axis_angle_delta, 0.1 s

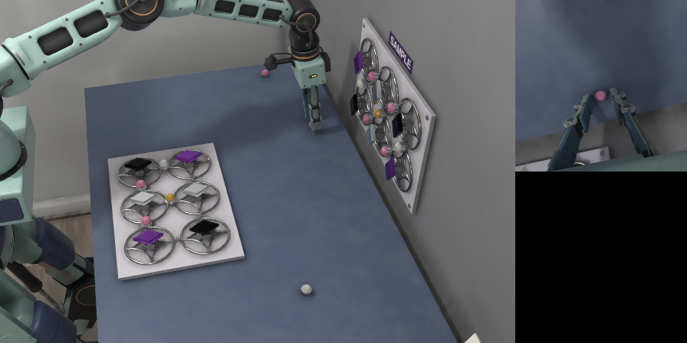R 732 179 36, 14 0 -99, -1 100 0, 36. Base. Camera 339 -1037 1010, 15 73 -67, 98 -22 -1

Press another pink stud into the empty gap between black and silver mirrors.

position: 0.0 0.0 -0.7; rotation: 0.32 -0.92 -0.20 0.1
base: 0.0 0.0 0.0
